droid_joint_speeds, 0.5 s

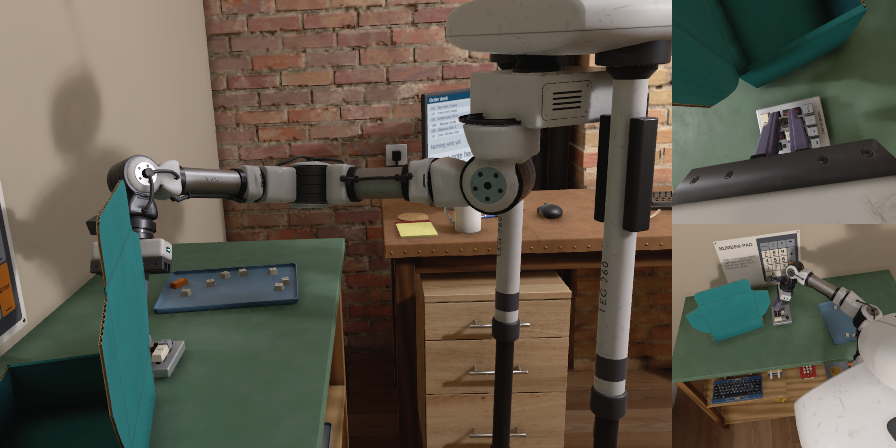R joints 48 84 -76 79 -80 82 -40, 862 -4 83, 15 45 -88, 94 -35 -2, 13. Torso joints 602. Base. Camera 832 965 475, -29 -92 -27, -95 31 -5

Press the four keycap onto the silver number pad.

[-0.03, -0.03, -0.04, -0.01, -0.03, -0.05, 0.01, 1.00, 0.000, 0.000, 0.000, 0.000]
